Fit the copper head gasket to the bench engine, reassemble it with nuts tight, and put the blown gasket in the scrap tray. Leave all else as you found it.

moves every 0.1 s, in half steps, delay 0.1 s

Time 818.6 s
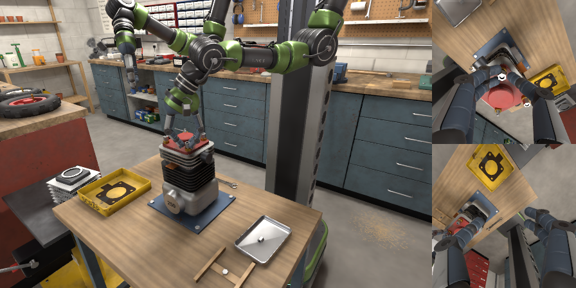C525 R431535458500600500472500596070t500455645i512543647m488543646e494517514 L478568405500600500402500479009t500514645i512487647m488487647e573513446

L503500501500508500500t500495500i500505500m500505500
L503498501497550499500t500499500i500500499m500505500
L503498503497594499500m500506500
L502498506496628500500t500496498i500504498m500502498
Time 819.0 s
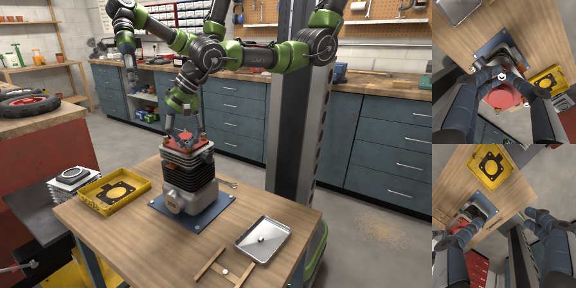C525 R431535458500600500472500596070t500455645i512543647m488543646e494517514 L478568405501600499401500488004t500511646i512489647m488491647e573513446

L502498506498642501500t500490496i500508498m500504497
L504498505499648503500t500485493i500511496m500507496
L504498505500648504500i500511496m500508496
L506496504500648504500
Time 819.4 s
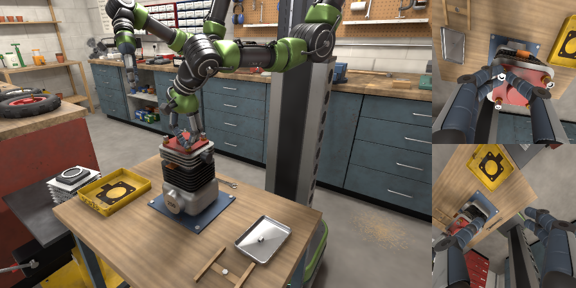C525 R431535458500600500472500596070t500455645i512543647m488543646e494517514 L478568406500600497421502561001t500509645i512491646m488493646e569510440

L507496501500648504500
L506496500502648504500
L507496497503640501500
L506494498503602501500
